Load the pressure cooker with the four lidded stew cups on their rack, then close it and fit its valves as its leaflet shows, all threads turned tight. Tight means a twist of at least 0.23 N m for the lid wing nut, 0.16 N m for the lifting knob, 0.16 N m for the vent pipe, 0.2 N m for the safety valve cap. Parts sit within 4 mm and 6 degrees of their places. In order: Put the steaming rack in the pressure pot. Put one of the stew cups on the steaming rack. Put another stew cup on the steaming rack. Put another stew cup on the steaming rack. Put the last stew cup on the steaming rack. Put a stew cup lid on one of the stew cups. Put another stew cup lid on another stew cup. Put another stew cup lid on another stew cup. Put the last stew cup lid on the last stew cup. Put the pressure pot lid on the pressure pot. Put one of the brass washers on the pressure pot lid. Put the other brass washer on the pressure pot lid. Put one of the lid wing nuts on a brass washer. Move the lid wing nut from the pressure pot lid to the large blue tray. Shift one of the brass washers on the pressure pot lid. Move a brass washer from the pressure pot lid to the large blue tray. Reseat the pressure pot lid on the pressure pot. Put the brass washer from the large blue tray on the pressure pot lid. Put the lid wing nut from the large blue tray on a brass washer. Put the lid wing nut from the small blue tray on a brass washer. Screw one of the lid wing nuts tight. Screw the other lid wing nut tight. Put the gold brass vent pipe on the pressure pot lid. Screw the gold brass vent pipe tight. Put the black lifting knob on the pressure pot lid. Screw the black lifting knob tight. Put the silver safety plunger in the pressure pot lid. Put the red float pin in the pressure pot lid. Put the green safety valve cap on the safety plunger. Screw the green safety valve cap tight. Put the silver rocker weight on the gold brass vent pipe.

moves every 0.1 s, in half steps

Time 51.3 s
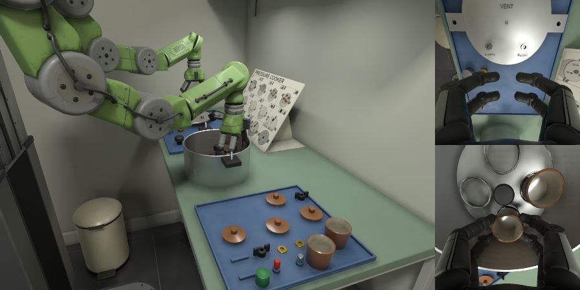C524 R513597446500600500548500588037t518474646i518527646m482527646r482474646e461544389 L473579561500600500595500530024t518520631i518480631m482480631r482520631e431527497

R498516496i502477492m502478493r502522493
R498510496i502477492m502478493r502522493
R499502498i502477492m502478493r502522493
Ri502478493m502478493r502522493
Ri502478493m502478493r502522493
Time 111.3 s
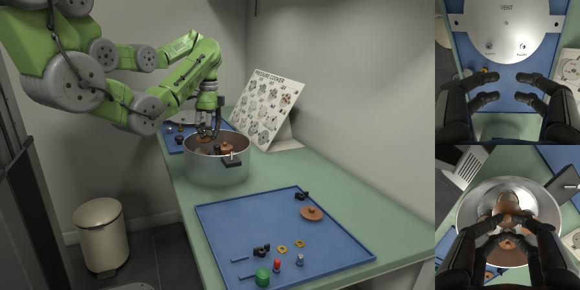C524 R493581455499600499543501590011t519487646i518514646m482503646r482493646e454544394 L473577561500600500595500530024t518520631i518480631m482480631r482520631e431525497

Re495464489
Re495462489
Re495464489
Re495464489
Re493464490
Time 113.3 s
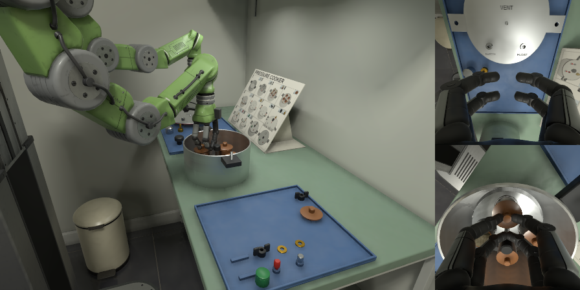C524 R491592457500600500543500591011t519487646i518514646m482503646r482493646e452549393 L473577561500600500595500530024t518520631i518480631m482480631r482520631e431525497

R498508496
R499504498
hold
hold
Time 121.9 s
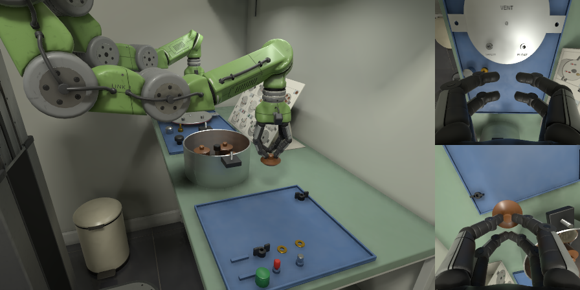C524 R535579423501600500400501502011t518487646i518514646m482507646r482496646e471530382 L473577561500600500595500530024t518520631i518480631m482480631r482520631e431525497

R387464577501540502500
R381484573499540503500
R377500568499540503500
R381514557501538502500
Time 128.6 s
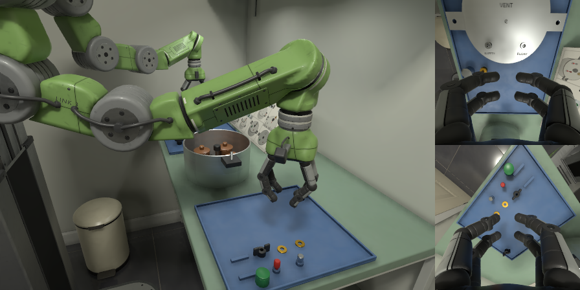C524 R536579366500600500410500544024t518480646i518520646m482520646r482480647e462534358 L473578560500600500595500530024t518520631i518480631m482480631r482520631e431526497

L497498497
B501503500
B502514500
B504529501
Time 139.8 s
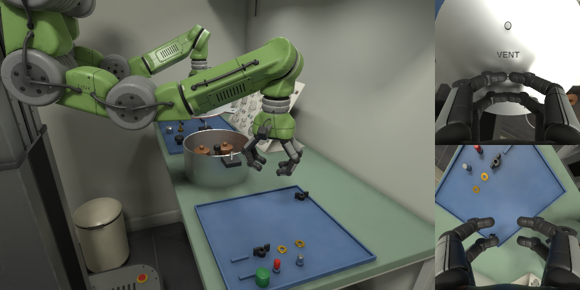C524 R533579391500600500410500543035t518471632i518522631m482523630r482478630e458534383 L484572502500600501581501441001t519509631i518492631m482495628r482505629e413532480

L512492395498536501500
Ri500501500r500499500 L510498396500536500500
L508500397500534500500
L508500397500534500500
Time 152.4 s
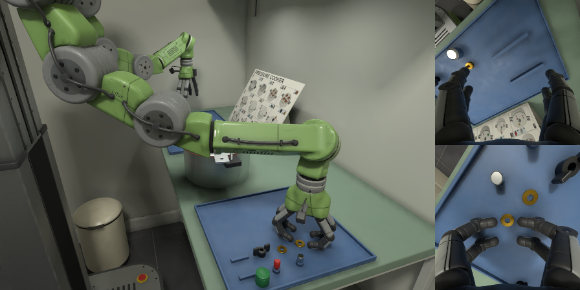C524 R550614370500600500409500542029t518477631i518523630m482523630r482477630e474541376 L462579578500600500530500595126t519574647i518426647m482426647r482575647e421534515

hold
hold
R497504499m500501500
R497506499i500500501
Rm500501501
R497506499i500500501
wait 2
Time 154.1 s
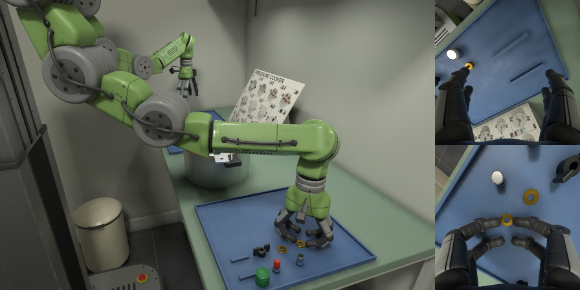C524 R550614371501600500409501542017t518483631i518516631m482513630r482488631e474541376 L462579578500600500530500595126t519574647i518426647m482426647r482575647e421534515

Ri500501500m500495500r500505500
Rm500495500r500505500
Rm500495500r500505500
Rm500495500r500505500
Rt500502500i500499500m500499500r500501500
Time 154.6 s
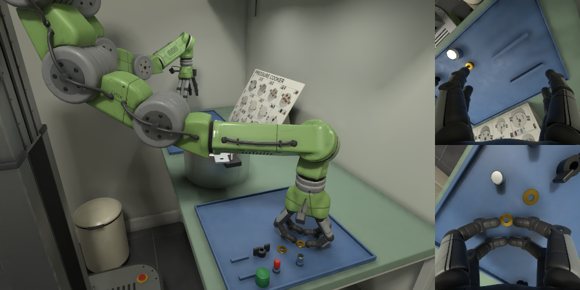C524 R550614371501600500409501542017t518483630i518516630m482507630r482493630e473541376 L462579578500600500530500595126t519574647i518426647m482426647r482575647e421534515

Rt500504499i500496499m500498498r500502498
Rt500505498i500495498m500496497r500504497
Rt500505499i500494498
Rr500504498
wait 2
R496500500
R496494500
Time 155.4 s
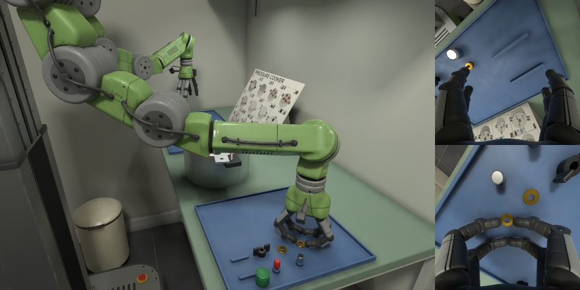C524 R550614371501600500409501542016t518484630i518516630m482506629r482494629e474541376 L462579578500600500530500595126t519574647i518426647m482426647r482575647e421534515

R496482500
R497470499
R499468498i500493497m500495498r500505498
R497478497 L497498499
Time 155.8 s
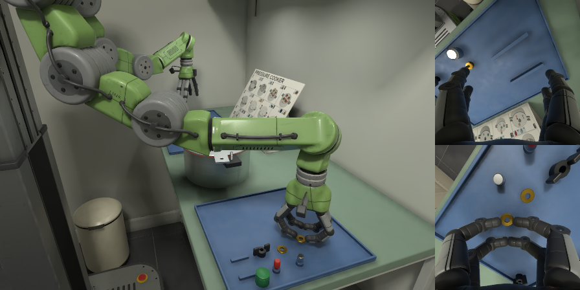C524 R550611371501600500409500542016t518484631i518516630m482506629r482494629e473540376 L462579578500600500530500595126t519574647i518426647m482426647r482575647e421534515

R497486499
hold
hold
hold
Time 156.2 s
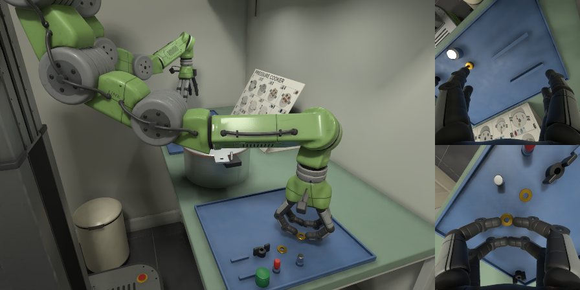C524 R550608371500600500409500543016t518484631i518515630m482506630r482494630e473540376 L462579578500600500530500595126t519574647i518426647m482426647r482575647e421534515

R495490513 L499494498t500494500i500506500m500506500r500494500
R488480533 L501490497499502498500t500489500i500511500m500511500r500488500
R480466561 Lt500489500i500511500m500511500
R470458582501500502500t500505497 L498496501t500491499i500510499m500511499r500490499
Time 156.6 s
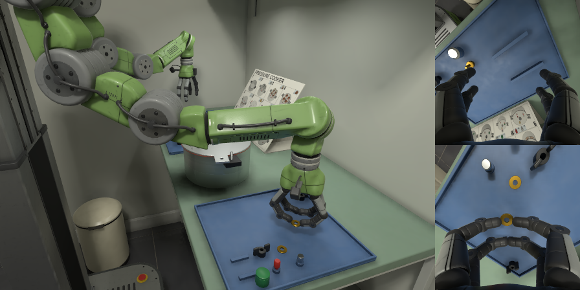C524 R548604379501600500409501542016t518484631i518515630m482506630r482494630e470540378 L463578578500600500531500595108t519562647i518438647m482438647r482563647e421534515

R464448600 L498498501t500494499i500510499m500511499r500490499
R460442611 Lt500495500i500511500m500511500r500489500
R458440616 Lt500495500i500512500m500513500r500488500
R456442615t500506497i500493497m500494497r500506497 Lt500493500i500512500m500513500r500488500
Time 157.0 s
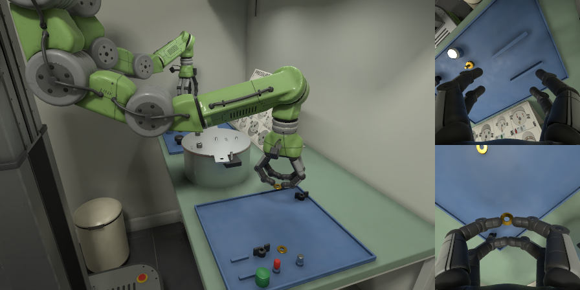C524 R540592402501600500410501543014t518485631i518515630m482506630r482494630e465540386 L463578578500600500531500595088t519555647i518451647m482452646r482549647e421534515

R451442614 Lt500492500i500512500m500512500r500488500
R449444615501500502500 Lt500491500i500512500m500512500r500488500
R447452616 Lt500491500i500512500m500512500r500488500
R444460618 Lt500491500i500512500m500512500r500488500
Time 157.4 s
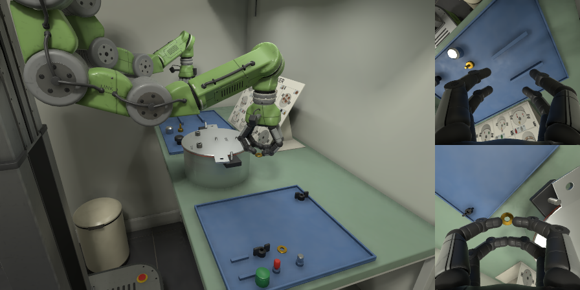C524 R530582426500600500410501543014t518485631i518515631m482506630r482494630e462537394 L463578578500600500531500595062t519544647i518465647m482467646r482535647e421534515

R440470619 Lt500491500i500512500m500512500r500488500
R438478620 Lt500489500i500512500m500512500r500488500
R435486617501502502500 Lt500488500i500512500m500512500r500488500
R432490616 Lt500488500i500512500m500512500r500487500
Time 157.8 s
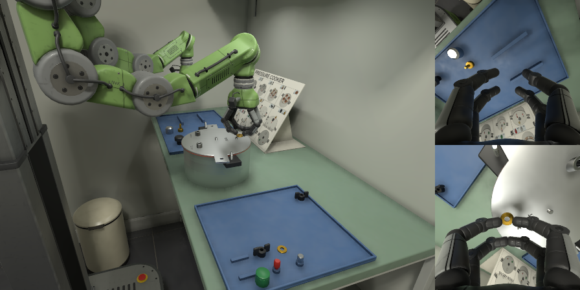C524 R518578451500600499410501543014t518485631i518515631m482506630r482494630e459535404 L463578578500600500531500595035t519530647i518480647m482481647r482521647e421534515

R430494615e489490555 Lt500488500i500512500m500511500r500488500
R429498613e487488556 Lt500487500i500506500m500505500r500494500
R426498612 Lt500488500i500505500m500504500r500495500
R425500608 Lt500497499i500506498m500506498r500494498
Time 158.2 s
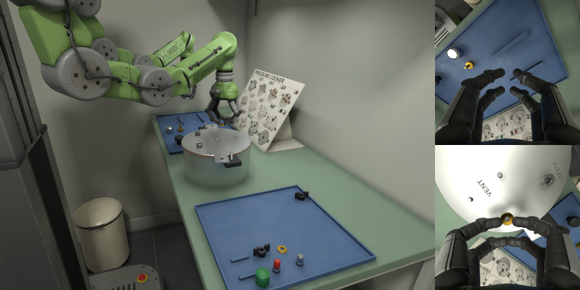C524 R506578472500600499410500544014t518485631i518515631m482506630r482494630e457533416 L463578578500600500531500595012t519516647i518488647m482488647r482512647e421534515

R429502598 Lt500489495i500520491m500520491r500480491
R438504583 Lt500496500i500501500m500500501r500500499
R455506558 Lt500492498i500508497m500508497r500491496
R473508533 L498496496t500492497i500508496m500512494r500488494
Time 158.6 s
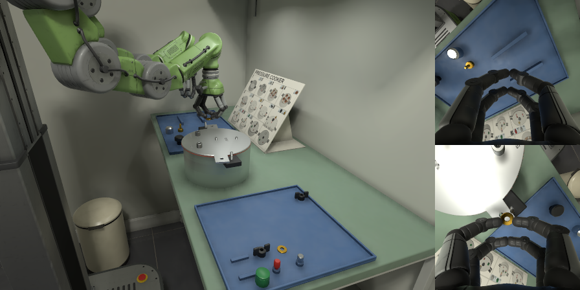C524 R493579491500600499410500544014t518485631i518515631m482506630r482494630e454531426 L463578578500600500531500595000t519509645i518497644m482494645r482506645e421534515

R487506514 Lt500502501i500495502m500497501r500503502
Lt500501502i500492503m500495502r500505502
R497498499
Li500496501
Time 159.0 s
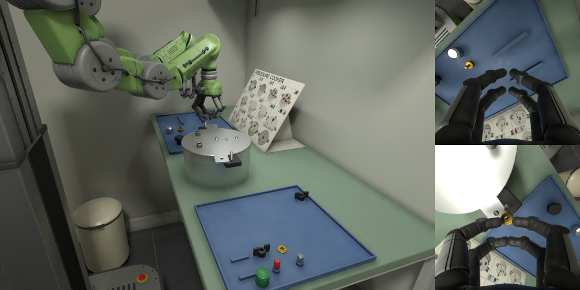C524 R492579493500600500410500544014t518485631i518515631m482506630r482494630e454531427 L463578578500600500531500595003t519510647i518491646m482490647r482510646e421534515

Lm500499500
hold
Rt500505498i500492496
hold
hold
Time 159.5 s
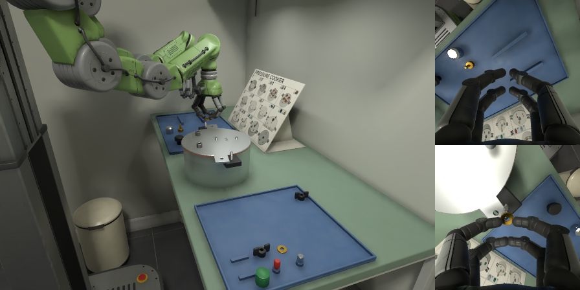C524 R492579493500600500410500543014t518485631i518515631m482506630r482494630e454531427 L463578578500600500531500595005t519510647i518489647m482490647r482511646e421534515

hold
hold
R499498494 L498496496
hold
hold
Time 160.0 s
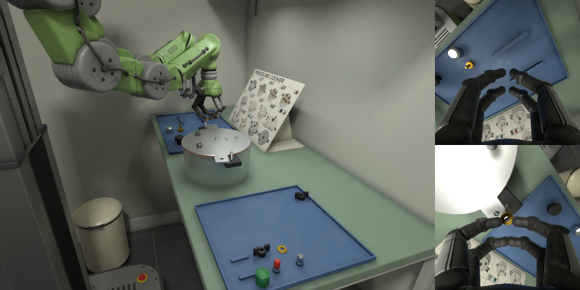C524 R492579492500600500410500543014t518485631i518515631m482506630r482494630e454531427 L463578578500600500531500595005t519510647i518489647m482490647r482511646e421534515

L498498496
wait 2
R501500497
R504500498
R506500499
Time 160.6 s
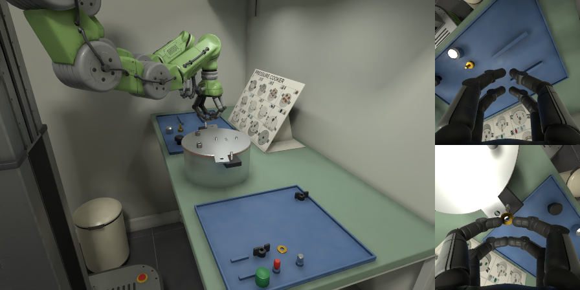C524 R493580492500600500410500543014t518485631i518515631m482506630r482494630e454531427 L463578578500600500531500595005t519510647i518489647m482490647r482511646e421534515

R509500501
R509500501
R508500499
R504502498
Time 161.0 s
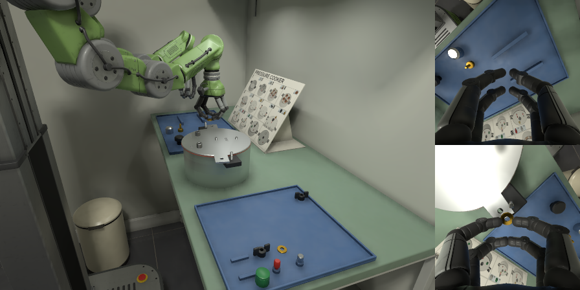C524 R495580493500600500410500543014t518485631i518515631m482506630r482494630e455531428 L463578578500600500531500595005t519510647i518489647m482490647r482511646e421534515

R501504497
R499506498
R499508498
R497510497
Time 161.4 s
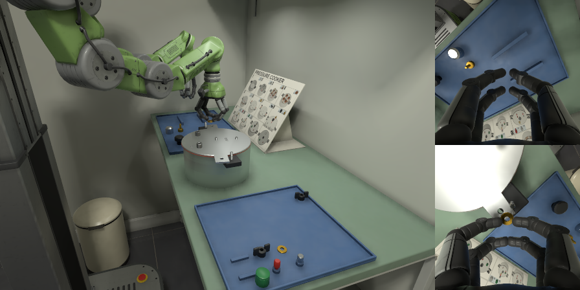C524 R495582493500600500410500544014t518485631i518515631m482506630r482494630e455531428 L463578578500600500531500595005t519510647i518489647m482489647r482511646e421534515

R497510497
R498510496
R499508498
R498508496
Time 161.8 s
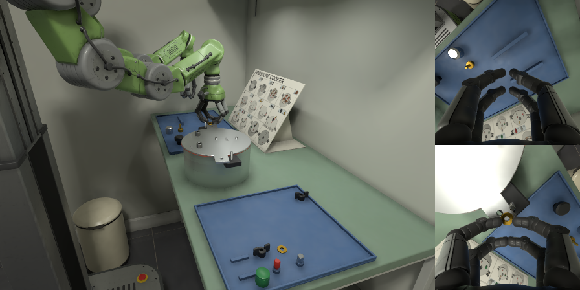C524 R495584493500600500410500543014t518485631i518515631m482506630r482494630e455532428 L463578578500600500531500595005t519510647i518489647m482490647r482511646e421534515

R498508496
R498506496
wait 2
Rt500503498i500495497m500496498r500504498
R498500496t500501500i500499500m500499500r500501500
R498498496t500499500i500501500m500501500r500499500
Rt500498500i500502500m500502500r500498500
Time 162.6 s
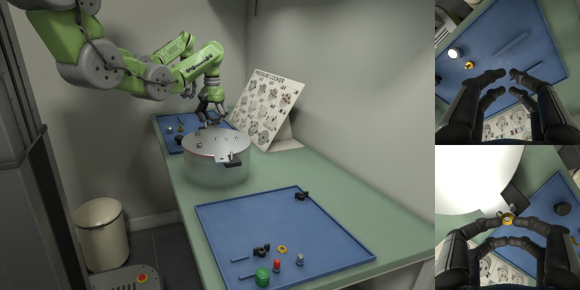C524 R495585493500600500410500543015t518485631i518515631m482507630r482493630e455533428 L463578578500600500531500595005t519510647i518489647m482490647r482511646e421534515

Rt500497500i500503500m500502499r500498499
R499496498t500494500i500506500m500510500r500489500
R499494498t500492500i500510500m500514501r500485501
R498490496t500495500i500507500m500513501r500487501
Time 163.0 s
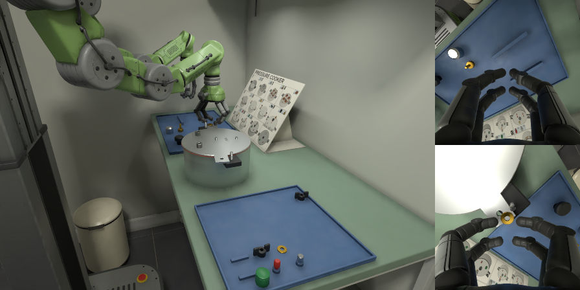C524 R495585493500600500410500543027t518479631i518521631m482515630r482485630e455532428 L463578578500600500531500595005t519510647i518489647m482490647r482511646e421534515

R499478492t500498499i500502499
R503466481i500499500
R514464452500502500500
R523472421i500499500
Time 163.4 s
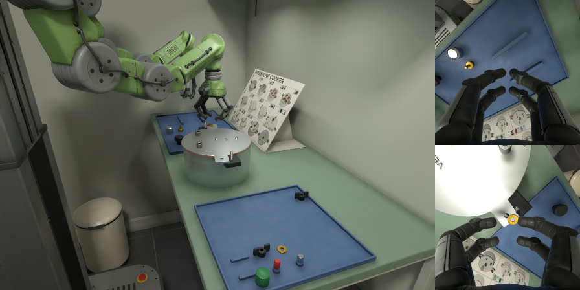C524 R496579489500600500410500544031t518476630i518524631m482523631r482478631e455532425 L463578578500600499531500595005t519510647i518489647m482489647r482511646e421534515

R532480393500504500500
R536486376
R537490369498504501500
R538492371498506501500
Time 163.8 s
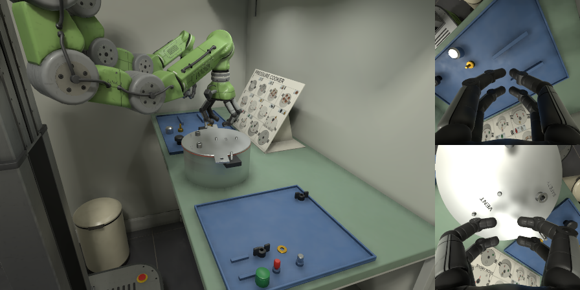C524 R504576462500600501411499546031t518476630i518523631m482523631r482477631e453535410 L463578578500600500531500595005t519510647i518489647m482489647r482511646e421534515

R539496372
R540498370496504500500
R540498370496504500500
R538500371498506501500
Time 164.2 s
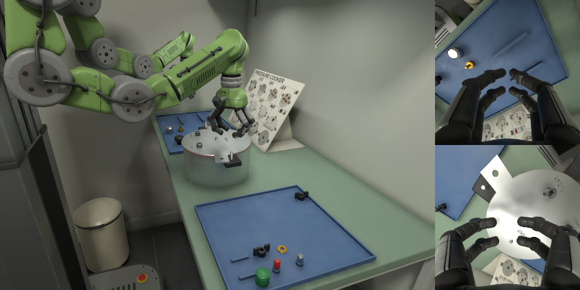C524 R510575440500600501413500549031t518477630i518523631m482523631r482477631e450536397 L463578578500600499531500595005t519510647i518489647m482489647r482511646e421534515

R539502368
R539504368497504499500e495492457 Le501502502
R540506370497504499500
R539508372497504499500
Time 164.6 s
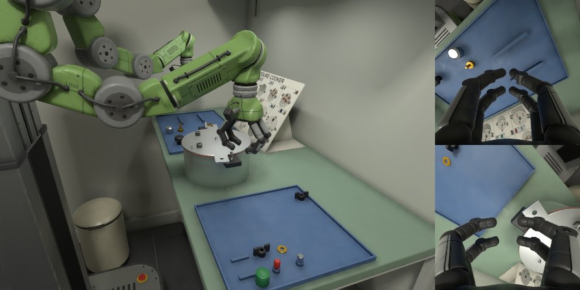C524 R518576414500600501414500552031t518477630i518523631m482523631r482477631e448535388 L463578578500600500531500595005t519510647i518489647m482489647r482511646e421534515

R533510384498504501500
R528508399497504499500
R522506425
R514504451
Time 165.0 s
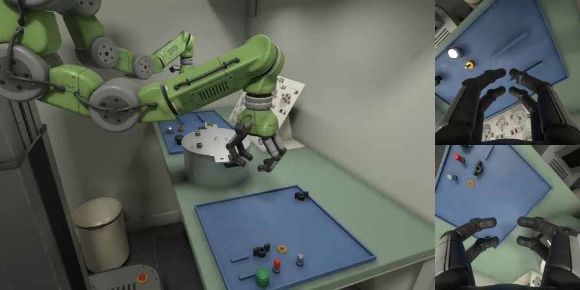C524 R524578393500600501416500554031t518477630i518523631m482523631r482477631e450535383 L463578578500600500531500595005t519510647i518489647m482489647r482511646e421534515

R506502473
hold
hold
hold
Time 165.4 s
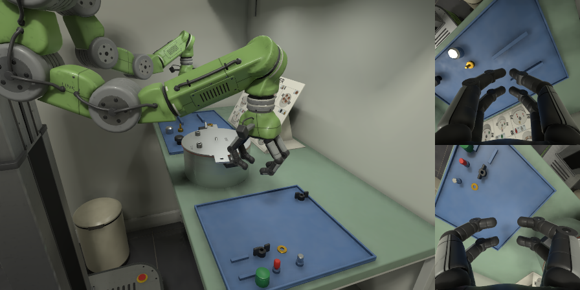C524 R524578390500600500416500554031t518477630i518523631m482523631r482477631e450535382 L463578578500600500531500595005t519510647i518489647m482489647r482511646e421534515

hold
hold
R499500498
hold
R497500499
R497500499
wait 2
B499493504
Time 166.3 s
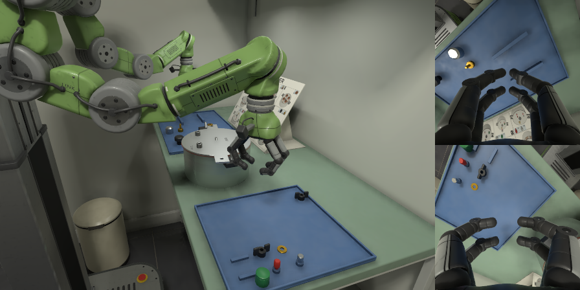C524 R524578391500600500416500554031t518477630i518523631m482523631r482477631e450536382 L463578578500600500531500595005t519510647i518489647m482489647r482511646e421534515

B497479509
B495464515
R501502487503502501500 B493452520
B492444524
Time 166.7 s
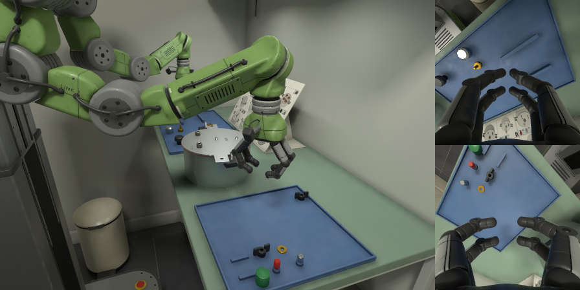C524 R528578384500600499414501551031t518477630i518523631m482523631r482477631e454536372 L459578569501600499527501596005t519510647i518489647m482489647r482511646e420534504

B491440525
B492441524
B493448522
B495459518
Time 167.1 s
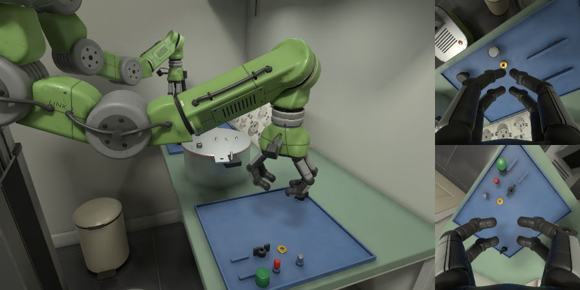C524 R534578370500600501411500546031t518477630i518523631m482523631r482477631e462536353 L454577550500600500521500598005t519510647i518489647m482489647r482511646e419534483

B496473512
hold
hold
hold
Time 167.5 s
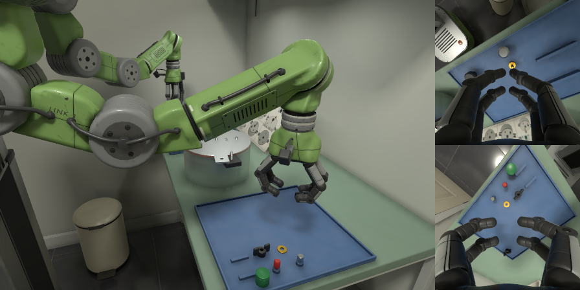C524 R538579365500600501410499543031t518477630i518523631m482523631r482477631e465535348 L453577542500600500518500598005t519510647i518489647m482489647r482511646e419534477

hold
hold
hold
hold
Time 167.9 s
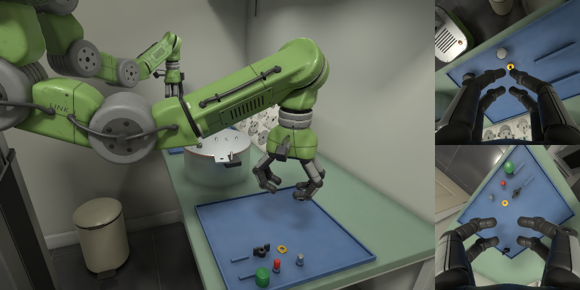C524 R537578367500600500410500543031t518477630i518523631m482523631r482477631e464536348 L452578544501600499518500598005t519510647i518489647m482489647r482511646e419534476

hold
hold
hold
R498506501
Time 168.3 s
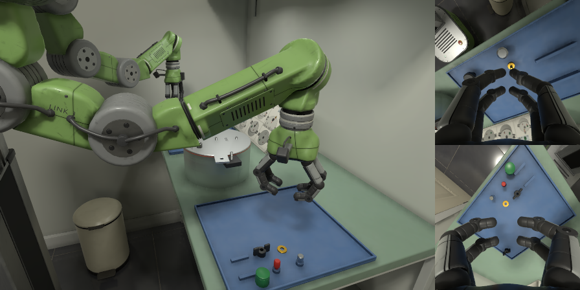C524 R537578366500600500410500543031t518477630i518523631m482523631r482477631e465536348 L452578544500600500518500598005t519510647i518489647m482489647r482511646e419534476

R502522499
R504558498
R504590500
R504606500
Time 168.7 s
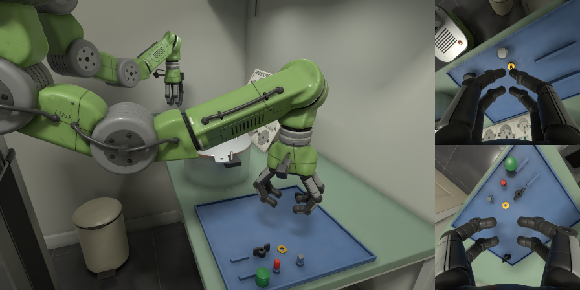C524 R538589366499600500410499543031t518477630i518523631m482523631r482477631e464541348 L452578544500600500518500598005t519510647i518489647m482489647r482511646e419534476

R504600500
R503578501
R500550500
R499524498
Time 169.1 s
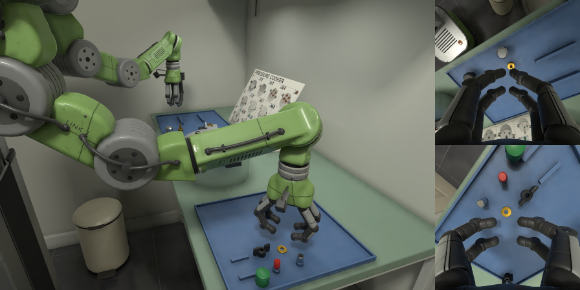C524 R539606367499600500410499543031t518477630i518523631m482523631r482477631e464547348 L452578544500600500518500598005t519510647i518489647m482489647r482511646e419534476

R498510496
hold
hold
hold
hold
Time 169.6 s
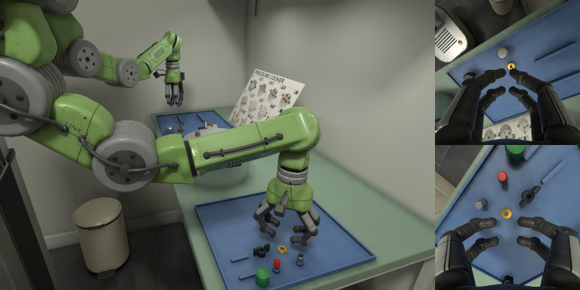C524 R539607367500600500410500543031t518477630i518523631m482523631r482477631e464547348 L452578544500600500518500598005t519510647i518489647m482489647r482511646e419534476

hold
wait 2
R500506496
R500516496
R500526496500498500500
